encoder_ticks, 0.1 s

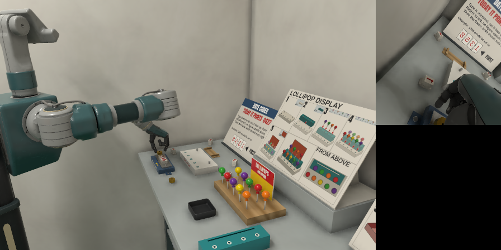R joints 91 18 -108 93 -125 86 -66, 588 -6 847, 0 -1 -100, 84 -54 0, 16, tips 15 24 124, 16 68 125, 6 44 74, -10 40 66, -21 39 59. Torso joints 638. Base. Camera -281 -936 1377, 72 62 -31, 65 -76 -4
3086,2250,822,3104,628,3032,1298,16,15,24,124,16,68,125,6,44,74,-10,40,66,-21,39,59,638,0,0,2048

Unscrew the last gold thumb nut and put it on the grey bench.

3090,2282,817,3138,619,3028,1303,16,15,25,124,14,69,125,6,44,74,-10,40,66,-21,39,58,638,0,0,2048
